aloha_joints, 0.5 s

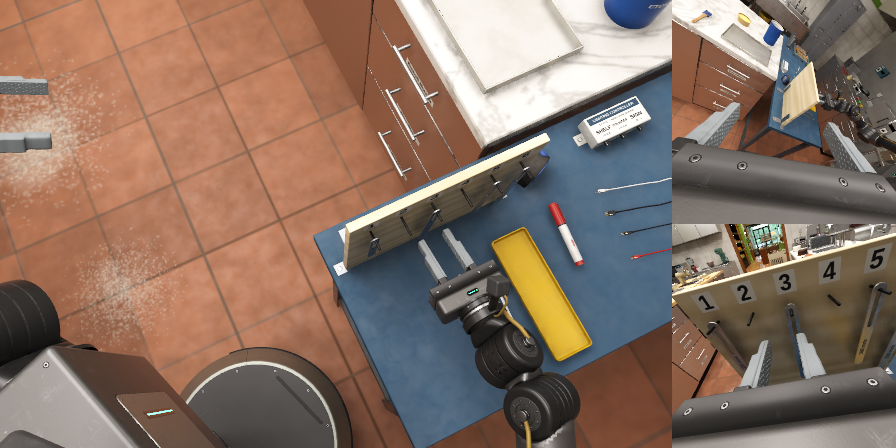R joints 42 31 -53 101 -33 -3 -128, 562 -3 226, 33 91 -26, 94 -34 0, 34. L joints 121 133 -73 136 -64 40 -68, 264 477 444, 77 -51 -39, -36 -84 41, 110. Torso joints 875. Base. Camera 295 -37 1122, 19 19 -96, 70 -71 0
[2.107, 2.314, -1.275, 2.367, -1.111, 0.691, -1.184, 1.00, 0.738, 0.536, -0.923, 1.770, -0.572, -0.059, -2.228, 0.31, 0.875, 0.000, 0.000, 0.000]

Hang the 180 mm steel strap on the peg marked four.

[2.107, 2.314, -1.276, 2.367, -1.111, 0.691, -1.185, 1.00, 0.769, 0.522, -0.926, 1.701, -0.584, -0.020, -2.241, 0.31, 0.875, 0.000, 0.000, 0.000]
